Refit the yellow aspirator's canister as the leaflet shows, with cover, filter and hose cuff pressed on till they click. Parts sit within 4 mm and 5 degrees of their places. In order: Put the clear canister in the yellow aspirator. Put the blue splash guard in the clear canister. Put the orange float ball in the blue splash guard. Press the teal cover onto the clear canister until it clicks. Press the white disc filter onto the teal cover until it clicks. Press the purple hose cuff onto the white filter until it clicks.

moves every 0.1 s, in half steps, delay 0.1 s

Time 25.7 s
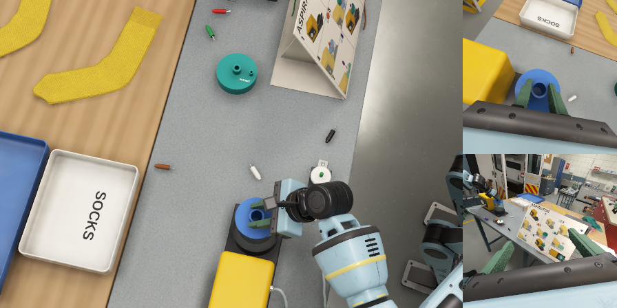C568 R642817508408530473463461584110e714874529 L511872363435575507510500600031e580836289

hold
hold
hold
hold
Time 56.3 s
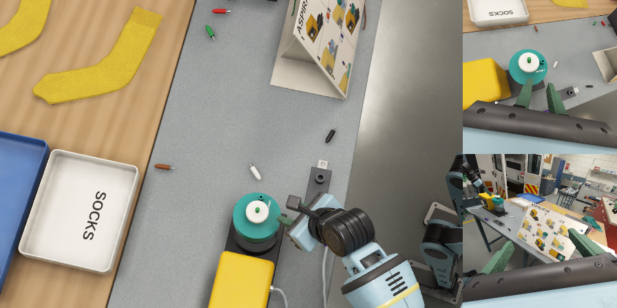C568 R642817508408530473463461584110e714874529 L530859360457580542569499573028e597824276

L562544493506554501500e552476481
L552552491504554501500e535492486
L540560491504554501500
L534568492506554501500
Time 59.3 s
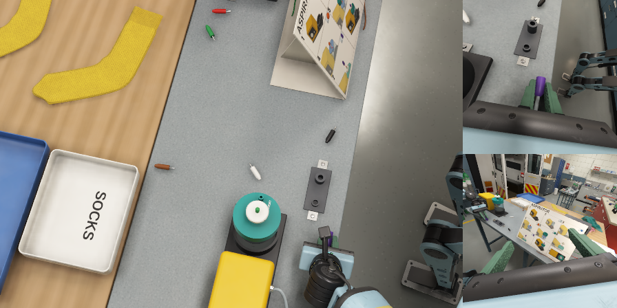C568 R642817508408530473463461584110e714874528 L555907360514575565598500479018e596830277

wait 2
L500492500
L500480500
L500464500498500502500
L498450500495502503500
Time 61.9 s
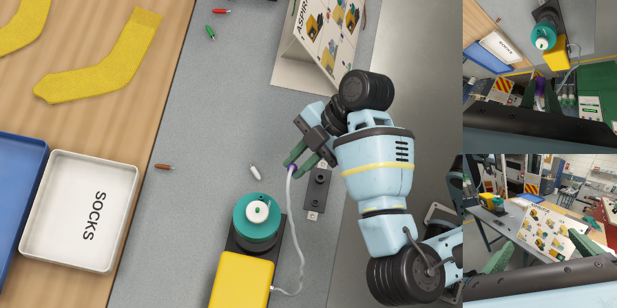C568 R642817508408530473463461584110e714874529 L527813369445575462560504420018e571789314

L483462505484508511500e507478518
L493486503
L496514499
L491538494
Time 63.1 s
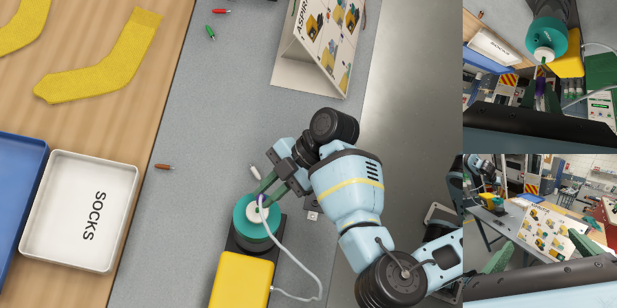C568 R642817508408530473463461584110e714874529 L514847363439567458557500418018e567801312

L497520495
hold
L500500500
hold
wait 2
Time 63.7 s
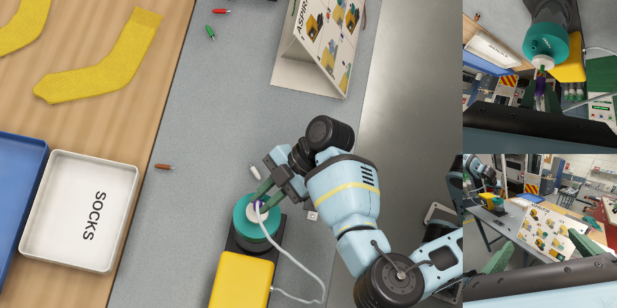C568 R642817508408530473463461584110e714874529 L513851362439567458557500418018e567803311

hold
L500502500
L498508502
L498514502
L498516500
L500516500
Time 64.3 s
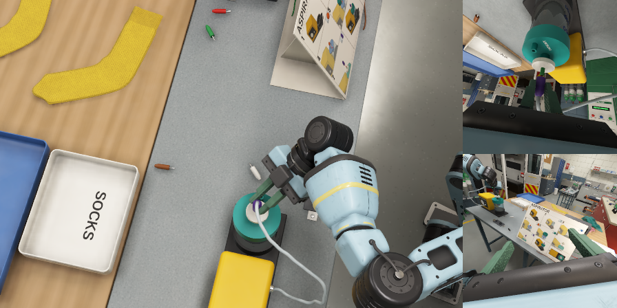C568 R642817508408530473463461584110e714874529 L512853362439567458557500418018e566804312

L500516500
L500516500
L500518500
hold
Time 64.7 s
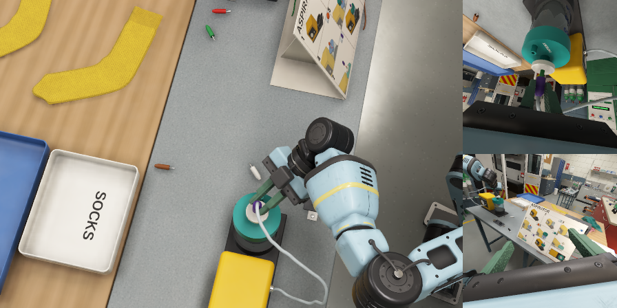C568 R642817508408530473463461584110e714874529 L512854362438566457557501418018e566804312

hold
L500512500
L500504500
L500500500
L500496500
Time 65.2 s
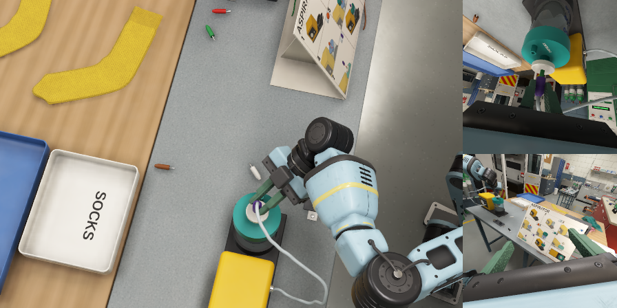C568 R642817508408530473463461584110e714874529 L512854362438566458557500418018e566804312

L502494500
hold
L502498500
hold
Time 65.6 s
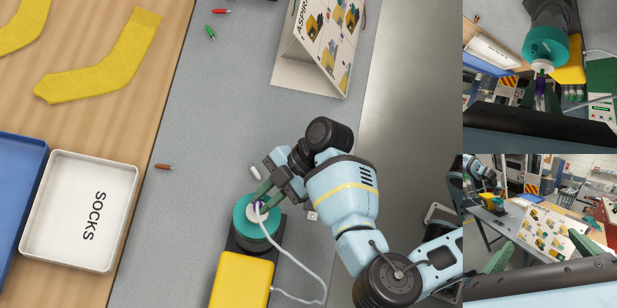C568 R642817508408530473463461584110e714874529 L513853362439567458557500418018e566804312

hold
L500502502
L502502502
L502506502
L500510500
L500514500
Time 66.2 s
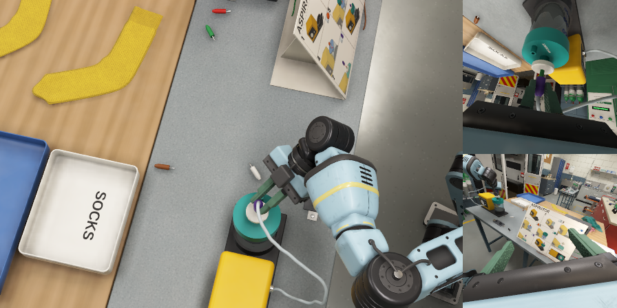C568 R642817508408530473463461584110e714874529 L513854363439567458557500418018e566804312

L500514500
L500508500
hold
hold
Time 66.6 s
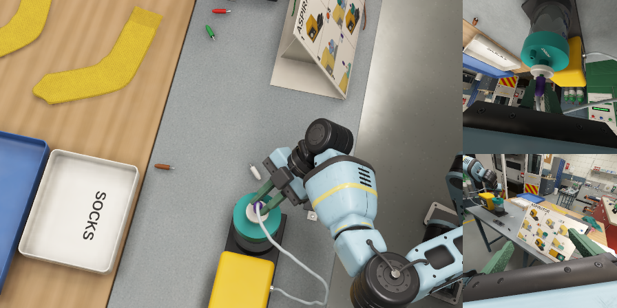C568 R642817508408530473463461584110e714874529 L513856363439567458557500418018e566805312

L500510500
L500522500
L500526500
L502530500
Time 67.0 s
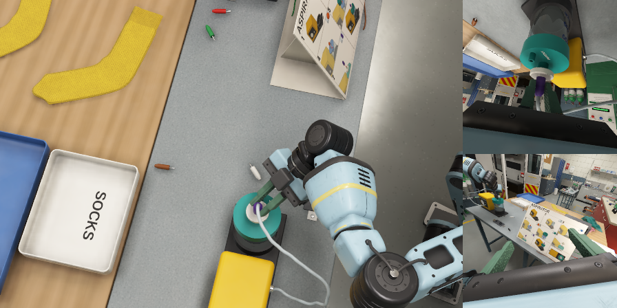C568 R642817508408530473463461584110e714874529 L513858362438566457557501418018e565806312

L500530500
hold
hold
L500514500
L500500500
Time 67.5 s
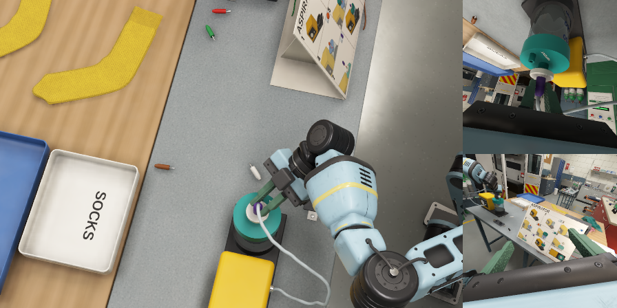C568 R643817508408530473463461584110e714874529 L513858362437564457557501418018e565806313

L500496498499502494500
L500496498497502493500
L502502498
L502508500
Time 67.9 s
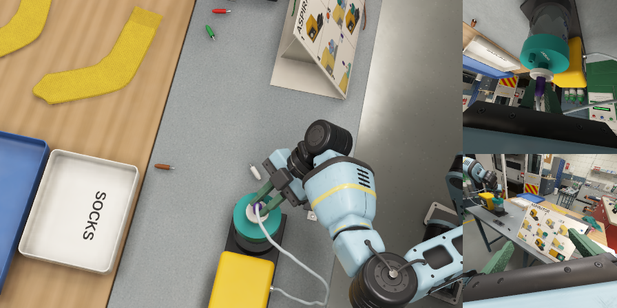C568 R642817508408530473463461584110e714874529 L513858362439567457556499417018e565806312

L502510500
L500510498498500498522
L500506498e501490504
L500502498e501490504
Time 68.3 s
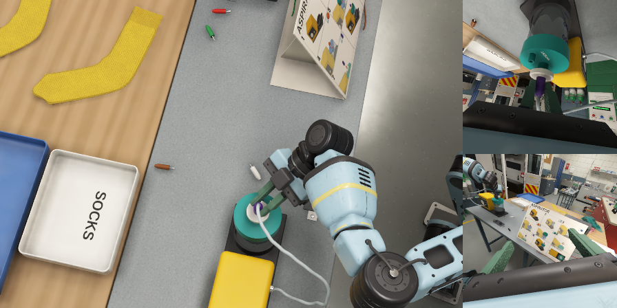C568 R642817508408530473463461584110e714874529 L513858362438566457556499417018e565806313

L498492502e500498502
Le500498502
hold
L500500500
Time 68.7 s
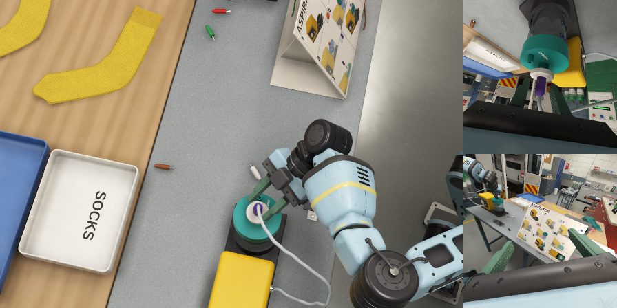C568 R642817508408530473463461584110e714874529 L513858362439567457556498417040e565805313

hold
hold
L502500498502500500488
L502500498504500503469
hold
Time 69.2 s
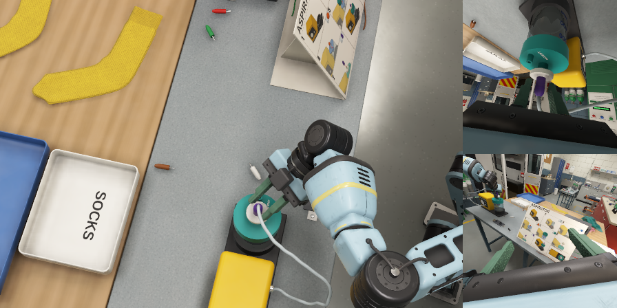C568 R642817508408530473463461584110e714874529 L513858362439567458556499417026e565805313

hold
hold
hold
L500500500500510500500
L500502500500520500500
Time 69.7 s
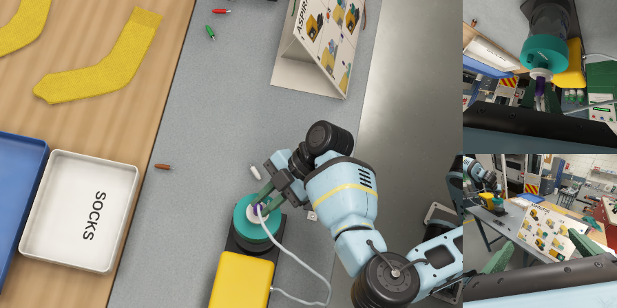C568 R642817508408530473463461584110e714874529 L513858362438567458555500417018e566805312

L500502498500516500500
L500504498
hold
L498506500500500500522
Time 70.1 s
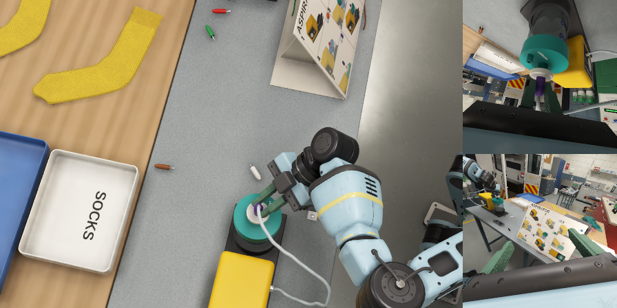C568 R642817508408530473463461584110e714874529 L513858362434566464548500412018e567806308

hold
hold
hold
hold
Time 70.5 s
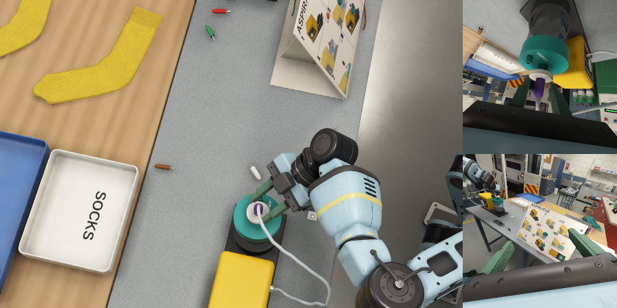C568 R642817508408530473463461584110e714874529 L513858362434566464548500412040e567806308

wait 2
L508496503
L517494509
L533490518
L548486525
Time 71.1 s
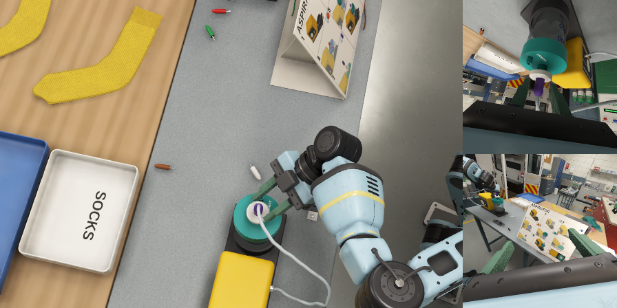C568 R642817508408530473463461584110e714874529 L516858363434567464548500412040e567806309

L562484527
L574484528
L579484526
L575486524
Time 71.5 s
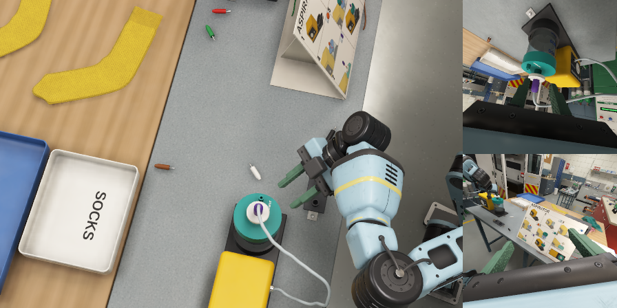C568 R642817508408530473463461584110e714874529 L530854369434566465548500412040e566803313

L556490518
L533494510
L514498502
L504500501
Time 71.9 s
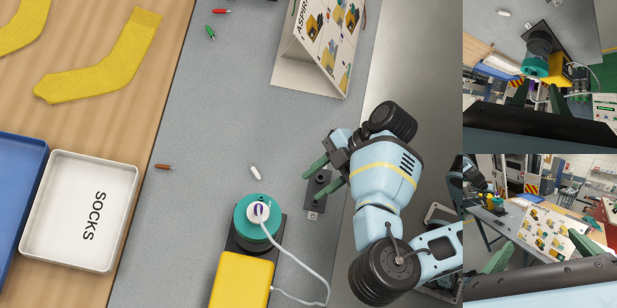C568 R642817508408530473463461584110e714874529 L540852373434566465548500412040e565800318

hold
hold
hold
hold
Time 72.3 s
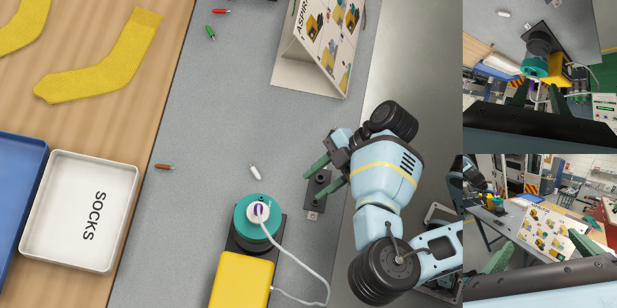C568 R642817508408530473463461584110e714874529 L541852373434567464548500412040e565800318

hold
hold
hold
hold
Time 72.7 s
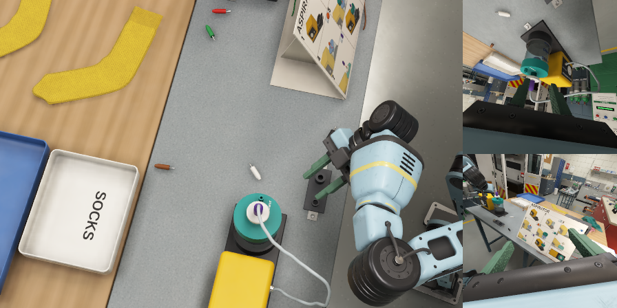C568 R642817508408530473463461584110e714874529 L541852373434567464548500412040e565800318

done
